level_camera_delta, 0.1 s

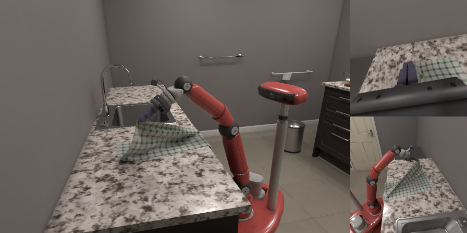R -144 306 869, -78 55 -31, -34 5 94, 2. Camera 1415, -1 33 94, 100 3 0

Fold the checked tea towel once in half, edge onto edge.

R507500486499497500499
